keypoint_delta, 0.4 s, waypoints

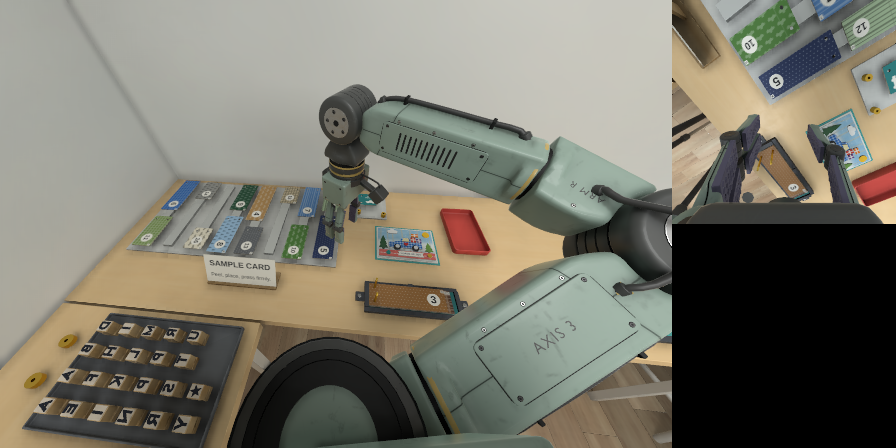R 19 385 349, 0 100 0, 60 0 80, 60. Base. Head -4 48. Camera 1334, 0 74 67, 100 0 0

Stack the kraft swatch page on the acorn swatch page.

R388528592480500526523499476 B500500500
